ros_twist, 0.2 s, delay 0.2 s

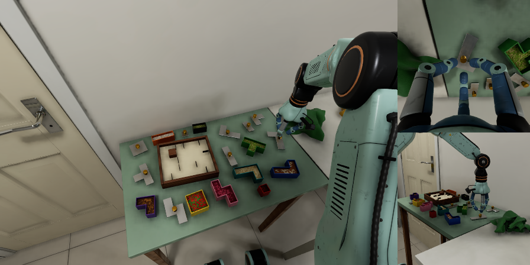R 466 -254 60, 0 0 -100, 43 90 0, 27, tips 0 -22 147, 18 11 147, -18 11 147. Base. Camera 53 193 638, 63 -15 -76, -22 -97 0

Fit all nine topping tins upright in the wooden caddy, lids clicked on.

twist: {linear: {x: 0.000, y: 0.000, z: -0.013}, angular: {x: 0.00, y: 0.00, z: 0.00}}
gripper: {position: 0.027}
thumb: {thumb_x: 0.000, thumb_y: 0.000, thumb_z: 0.000}
index: {index_x: 0.000, index_y: 0.000, index_z: 0.000}
middle: {middle_x: 0.000, middle_y: 0.000, middle_z: 0.000}
cmd_vel: {linear: {x: 0.000, y: 0.000}, angular: {z: 0.00}}
